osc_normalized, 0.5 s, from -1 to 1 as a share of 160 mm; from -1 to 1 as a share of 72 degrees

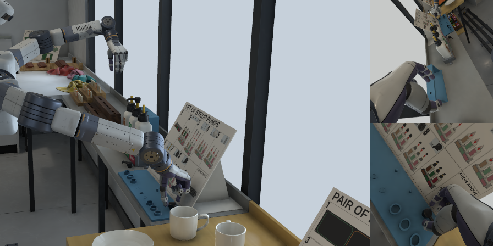R 550 -556 38, 0 0 -100, 91 42 0, 23, tips 15 21 124, 15 73 126, 6 43 74, -10 40 66, -21 40 59. L 601 385 303, 0 0 -100, -24 97 0, 52, tips 15 -13 124, 23 -81 126, 6 -81 125, -10 -40 66, -21 -39 59. Base. Camera 36 -1906 659, 36 90 -25, 93 -37 4

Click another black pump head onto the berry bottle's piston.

[-0.001, 0.001, -0.041, 0.000, 0.000, 0.000, 0.58, -0.002, 0.021, 0.000, 0.000, -0.020, 0.000, 0.000, 0.000, 0.000, 0.000, 0.000, 0.000, 0.000, 0.000, 0.000, 0.000, 0.000, 0.000, 0.000, 0.000, 0.000, -0.09, 0.000, 0.000, 0.000, 0.000, 0.000, 0.000, 0.000, 0.000, 0.000, 0.000, 0.000, 0.000, 0.000, 0.000, 0.000, 0.000, 0.000, 0.000]
